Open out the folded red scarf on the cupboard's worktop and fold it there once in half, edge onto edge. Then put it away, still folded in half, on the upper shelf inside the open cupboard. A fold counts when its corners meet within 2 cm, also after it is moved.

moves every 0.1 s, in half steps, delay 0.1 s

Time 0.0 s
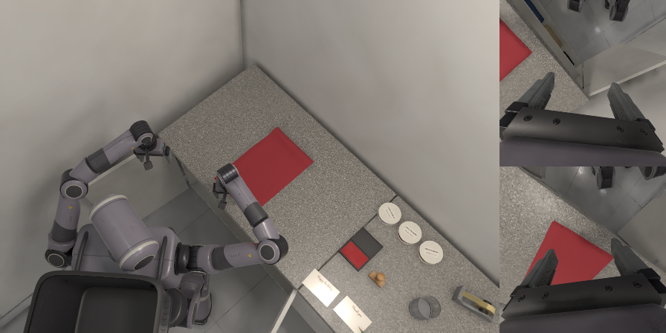C567 R474878379501600500400501506094e510838319 L403854407500600501400500506094e346821370

hold
R500496500 L500496500
R500486500e500486500 L500486500e500486500
R500470500e500470500 L500472500e500468500
R500458500e500458500 L500458500e500458500
R500448500e498454500 L500448500e504458499
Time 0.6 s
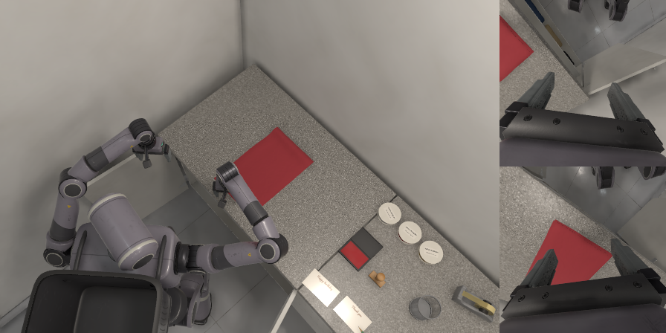C567 R474873379501600500400501506094e510834319 L403850407500600501400500506094e346818370

R500450500e498454500 L500450500e504460499
R500456500e498458500 L500456500e502460500
R500460500e500460500 L500460500e500460500
R500460500e500460500 L500462500e500460500
R500462500e500460500 L500462500e500460500
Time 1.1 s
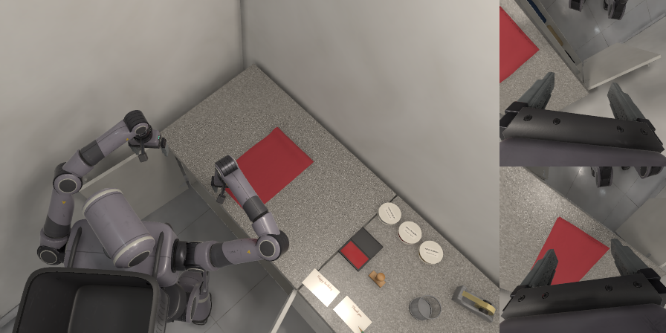C567 R474860379501600500400501506094e510820319 L403836407500600501400499506094e347805369

R500460500e500460500 L500458500e500460500
R500460500e500460500 L500458500e500460500
R500460500e500460500 L500460500e500460500
R500462500e500460500 L500464500e500460500
R500468500e502464500 L500470500e496458501
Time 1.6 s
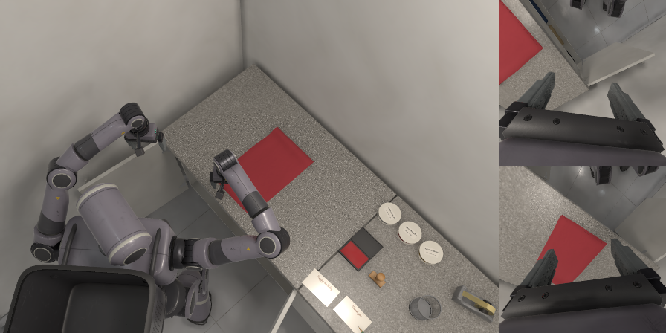C567 R474849379501600500400501506094e510809319 L403825407500600501400499506094e347794369

R500482500e504474501 L500480500e493466503
Le495484503
hold
hold
hold
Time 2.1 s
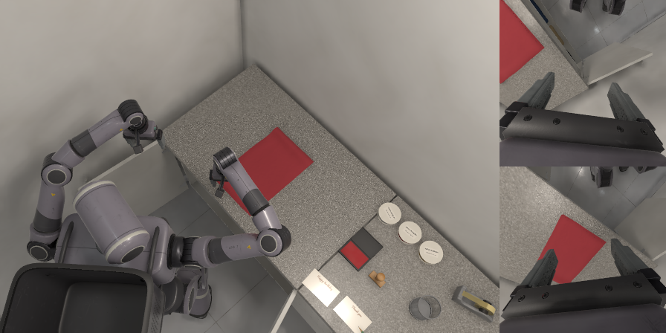C567 R474847379501600500400501506094e510806319 L403823407500600501400500506094e346790370

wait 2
R496500501502502502500
R489500502502506509500 L500500500
R483502505503510515500e503504494
R476502510504514521500e502502490
R467500512507520528500e502506488
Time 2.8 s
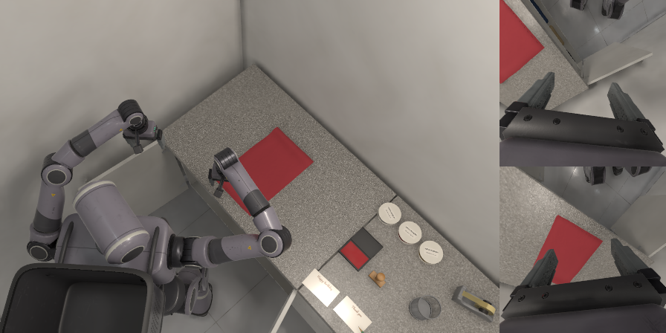C567 R471847380493600503401493512094e511807318 L403823407500600501400499506094e346789370

R460494517508524534500e506512487
R454490520507530542500e509516485
R449482525505534548500e509518483
R446472529504538554500e510520481
R447460535503544562500e510522479
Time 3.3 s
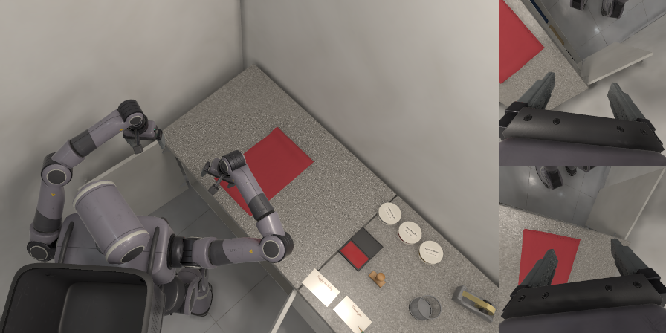C567 R460845385464592513414461532094e512810315 L403823407500600501400500506094e346790370

R452448542500548569500e510524479
R461436548496550575500e511530482
R472424554491554580500e511532484
R489416559486554585500e513536486
R509412563481554592500e510534488
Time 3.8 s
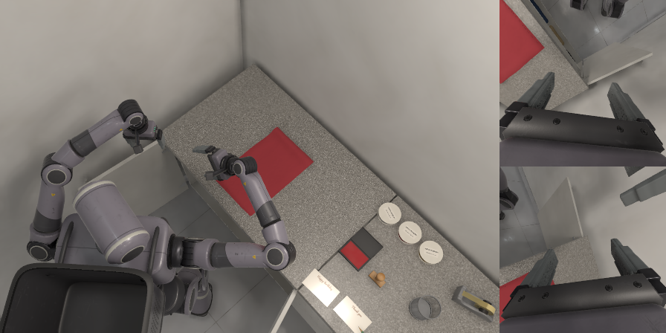C567 R449830396425554539476424560094e515816310 L403823407500600501400500506094e346790370

R530412567476554597500e510534490
R554418569471554600500
R574432571467552602500
R593450570464550605500
R607476569462548607500
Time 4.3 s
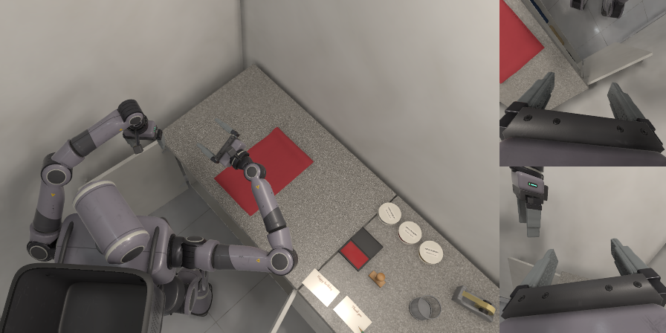C567 R461806416434493575573472562094e518828308 L403823407500600501400500506094e346789370

R614504564458546608500
R615532558456542608500
R622560557455542612500
R642592567453546624500
R653630575448550637500
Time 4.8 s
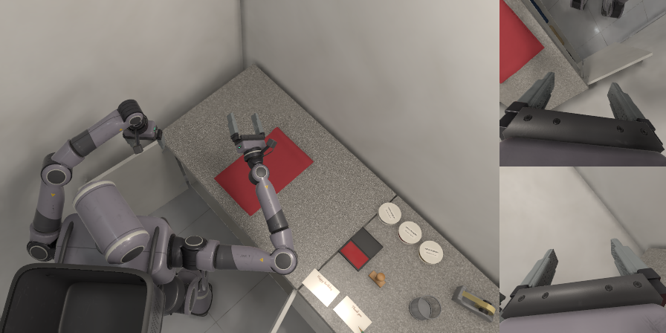C567 R489811431480483597572564526094e520835310 L403823407500600501400500506094e346789370

R634664569448552641500
R594682554447552633500e498542569 Le500500498
R552680536446552618500e493532570
R519670520446554608500e491518574
R491658504447550592500e488512567
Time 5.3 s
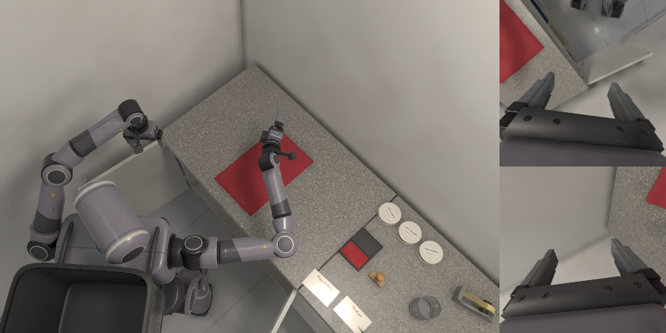C567 R519852447518534592461588475094e520847326 L403823407500600501400500506094e346789370

R477626494449546576500e485510562
R466604486452544564500e483504558
R461584481456540551500e484494552
R462562477460534539500e484496544
R466544477466530532500e485498538
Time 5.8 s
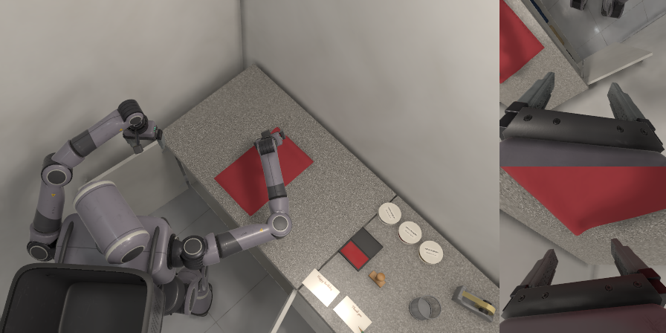C567 R512887445508583556404522480094e515848345 L403823407500600501400500506094e346789370

R471532480471526525500e488490532
R479520484477520516500 Le502506500
R484510487484514511500
R489506492489508506500
hold
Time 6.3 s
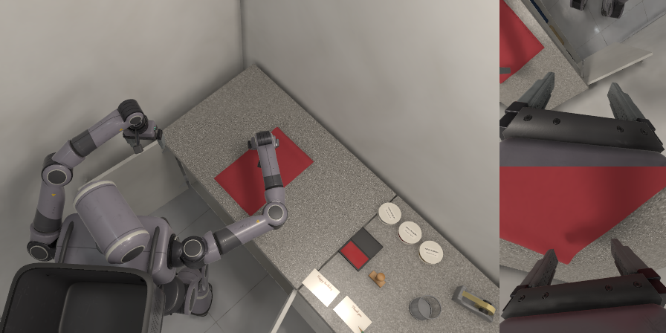C567 R505893441500593536400501496094e513846350 L403822407500600501400500506094e346789370

hold
R500500500
hold
R500502500500500500480
R500522500500500502500
R500550498500500502466
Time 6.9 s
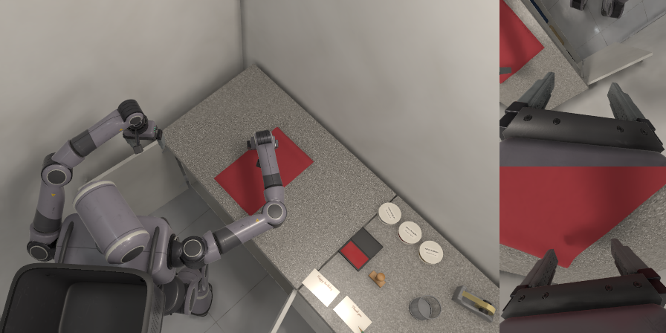C567 R505894441499594534400500497094e512847351 L403823407500600501400500506094e346789370

R498562498
R500556500
R500534500502500500500
R500514500
hold
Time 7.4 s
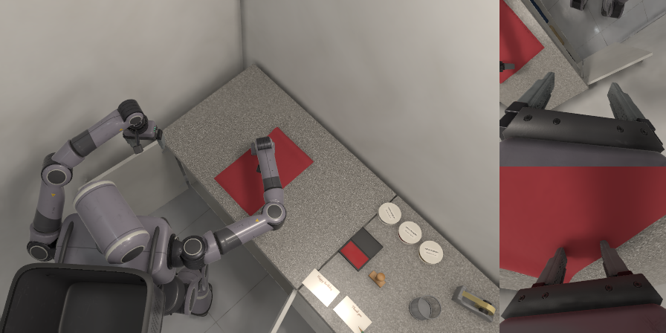C567 R505907441499594534400500497060e512851350 L403823407500600501400500506094e346789370

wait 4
R500502500
R500506500
R500508500
R500508500
hold
R500508500
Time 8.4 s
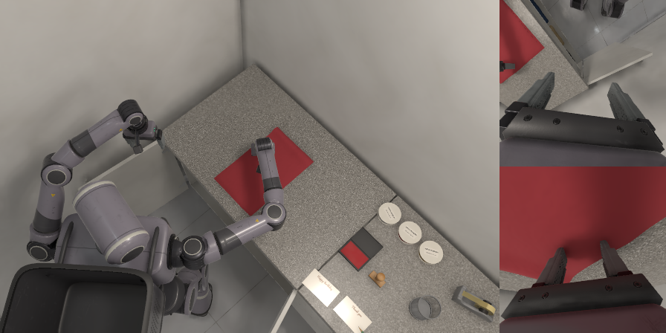C567 R505907441498594535400499497060e512851350 L403823407500600501400500506094e346789370

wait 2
R493508505500498500500
R471508525502488500500
R451508546504480501500
R440508552506476499500
R438508550508474501500
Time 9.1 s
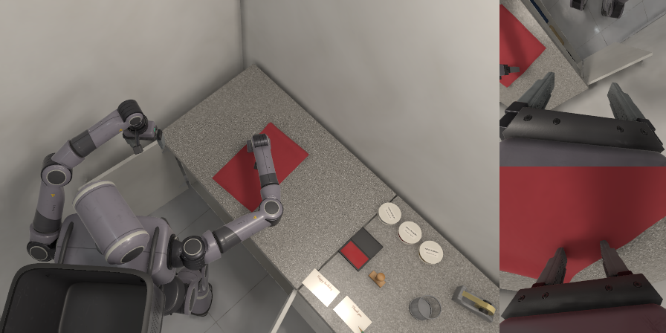C567 R498907447495593537401499488060e510852355 L403823407500600501400500506094e346789370

R436508549508474501500
R434508549508474501500
R433508545508474501500
R432508540508474501500
R428508538506474503500
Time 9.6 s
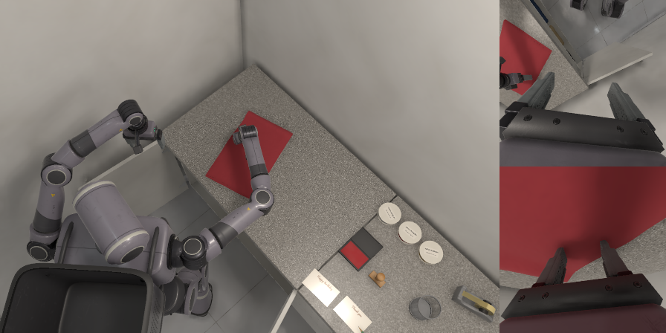C567 R482907459485590541406500465060e502855365 L403823407500600501400500506094e346789370

R426508535506474503500
R425508531507474505500
R433508524507478505500
R461510513504488503500
R485510503
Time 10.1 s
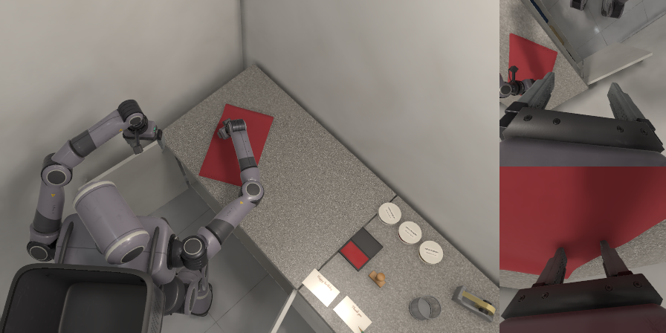C567 R464906468473587542416500446060e492858374 L403823407500600501400500506094e346789370

hold
hold
R488476479498498498503
R472454454498496498504
R461456434498486491500
R456478421492474486500
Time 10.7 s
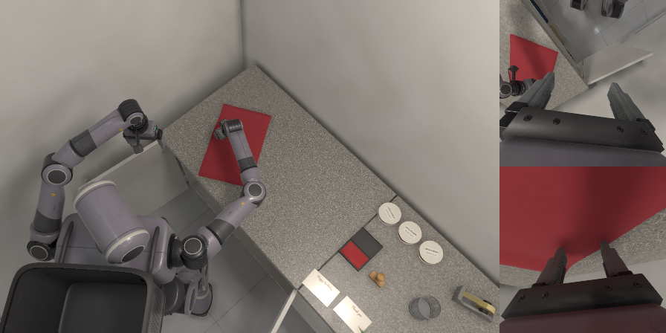C567 R459901461473588540418501443060e497855370 L403823407500600501400500506094e346790370

R455490423489466482500
R458494427489462482500
R463496434487460483500e499484504
R466498439486460485500
R466498443486460485500
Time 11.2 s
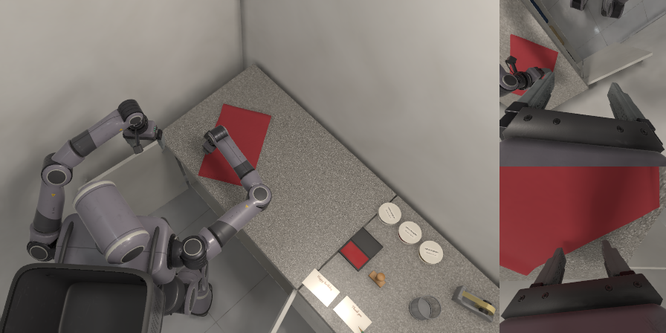C567 R449899443477594526438506422064e499852368 L403823407500600501400500506094e346790370

R467498445486460487503
R469498446486460489500
R471500450487462492500
R481500468491476494500
hold
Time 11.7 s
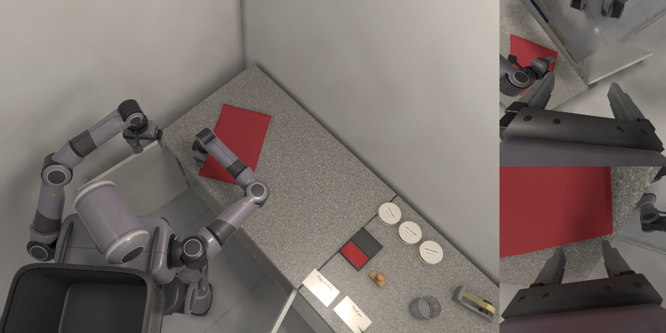C567 R440898429483598507471501404067e497851371 L403823407500600501400500506094e346790370

hold
hold
hold
hold
R502518502
R505536505
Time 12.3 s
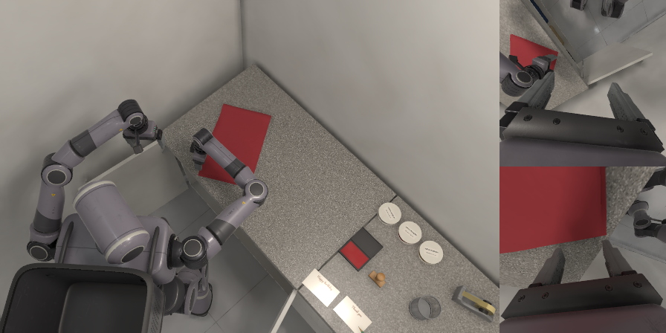C567 R439898427484599504474500403067e496851371 L403823407500600501400500506094e346790370

R505540505500502502500
R506532503
R504520503
hold
hold
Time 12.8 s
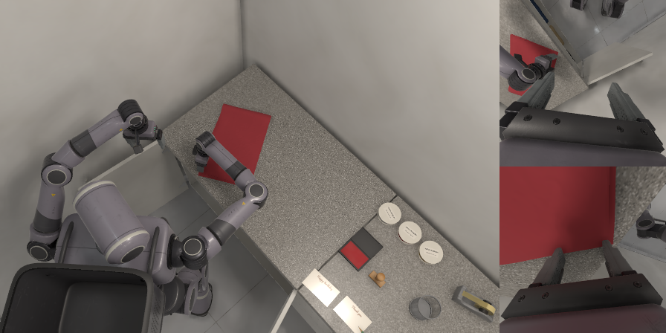C567 R441906428483598504473499404067e496854371 L403823407500600501400500506094e346790370

hold
R500502500
R500508500
R500514498
R500514500
R500516498500500500497
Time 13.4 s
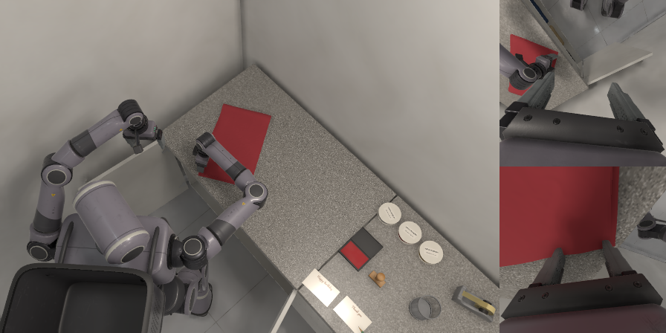C567 R441908429483598505473500404067e496855371 L403823407500600501400500506094e346789370

R500518498
hold
hold
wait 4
R498516498498500500500
R501516496498500500490
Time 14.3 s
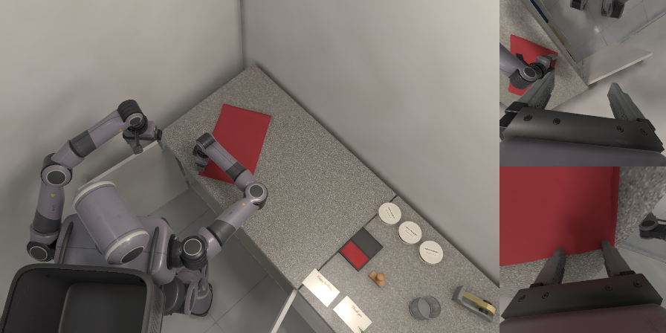C567 R441908429483598506473501404064e496855371 L403823407500600501400500506094e346790370

R501516496498500502490
R501516496498500502490
hold
R501518496498500500490
R501518496498500500490
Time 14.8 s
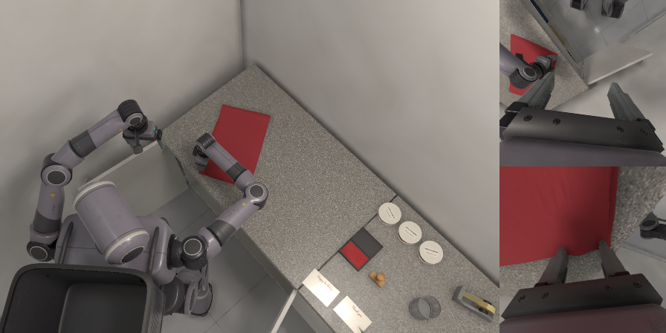C567 R441908429483598507473502404055e497855370 L403823407500600501400500506094e346790370

R501518496498500500490
hold
R501516496498500500490
R503516496498500500490
R503518496498500502490
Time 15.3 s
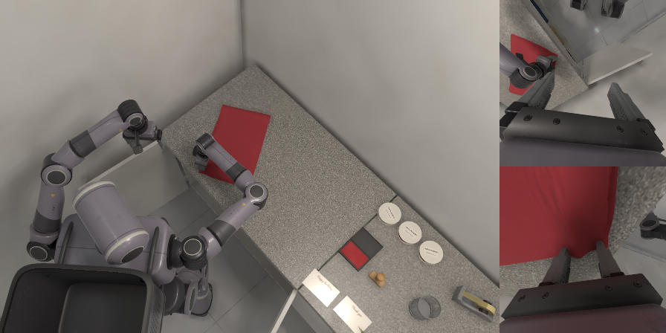C567 R441908429483598507472502404046e497855370 L403823407500600501400500506094e346790370

R500518498498500502490
R500518498496500499490
R501516496496500499490
R501518494498500500490
R501518494498500500490
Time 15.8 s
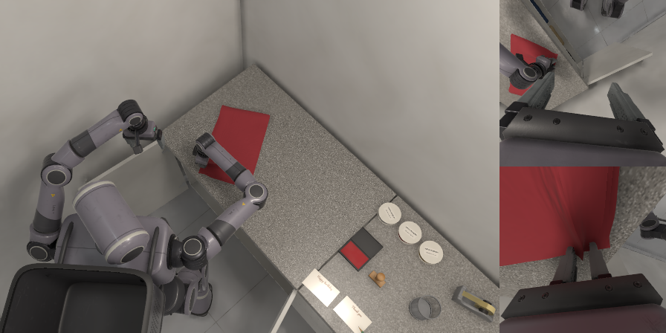C567 R441908429483598507472502404020e496855370 L403823407500600501400500506094e346790370

R501518496496498501490
R501516496496500501492
R501518494498500500494
R499518494
hold
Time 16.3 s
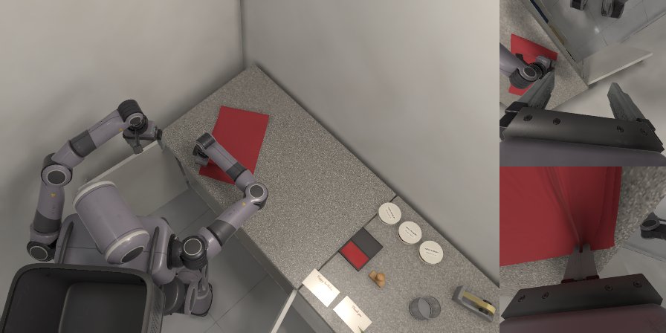C567 R441908429483598507473502404003e497855370 L403823407500600501400500506094e346790370

hold
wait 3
R512488502 L494518509496470497497
R526464513 L489534518494442497493
R540458528 L484540521492430497500
R551470534 L484538519492430497488
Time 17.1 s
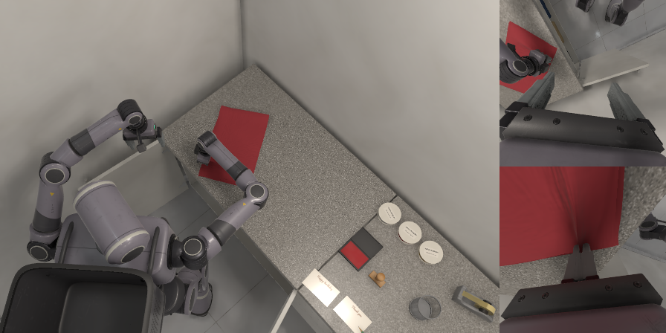C567 R443905430484598506473501404003e497854370 L402826409501600499401501485094e343790371

R562484540 L487538518492432499500e482498507
R569492545 L487538518492436499495e487498504
R573500546500500500500 L487534518492438499500e487500506
R569512545 L487532518492442499494e486506512
R563524542500500500500 L489532516492444501500e487508514
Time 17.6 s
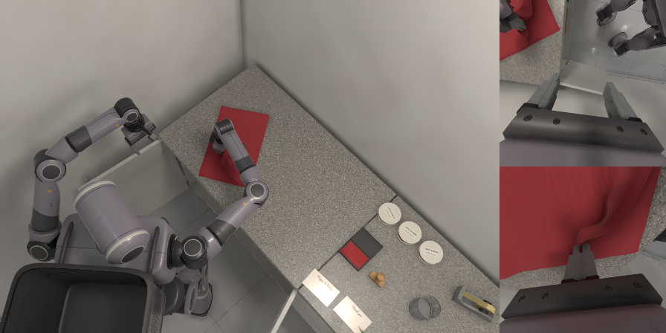C567 R461900441483598506473501404003e496851371 L398836414506600494429500430077e339790374

R556530537500500500540 L487534516489444502491e485510516
R536518523500500500540 L487534518489438502500e482514521
R515498509500500500540 L487538518489434502500e480518523
R491472496502500498540 L485538518487432502500e482516519
R472452485502500498518 L485538518487434504500e482520521
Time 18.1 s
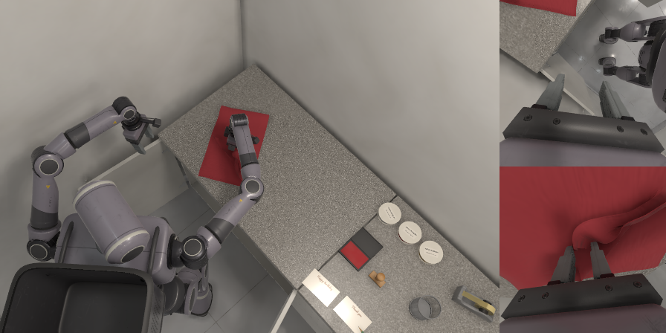C567 R472904449483598505473500404043e493852374 L395846419510599489477491403062e334793378

R456448472 L487534518487438504500e484520521
R446452464 L487534518487442504500e484522521
R437472456 L487534516487442506500e487520518
R431490453 L487532516487442506500e489520518
R430504451 L489530516489448506500e487520516
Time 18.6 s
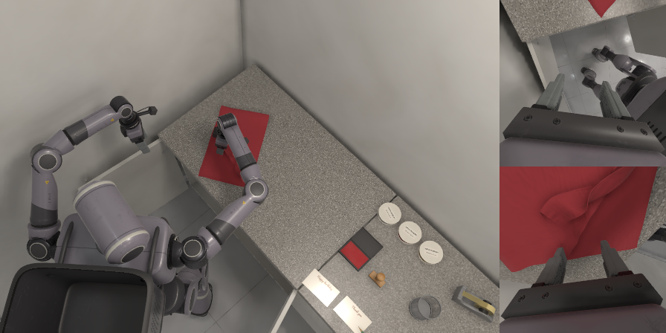C567 R460893441483598506473501404061e497848371 L391855423514598484534480408062e330799384

R432510449 L489526514489454506500
R432516449 L492522511491462504500
R438520452 L494518509493470505500
R461514470 L497510506495482503500e495510507
L500504502
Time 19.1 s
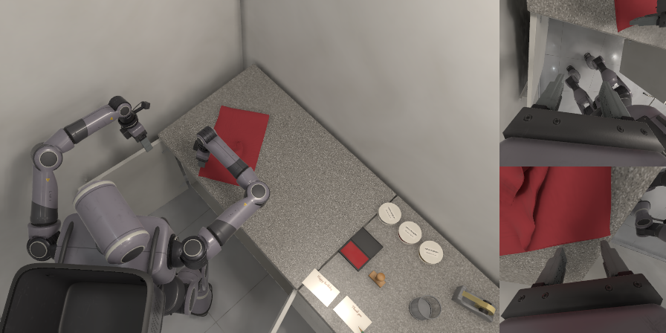C567 R442896427483598506473501404061e498851370 L388862427517597481568474431062e328803387

hold
R500500498
hold
hold
R504524503500500500504
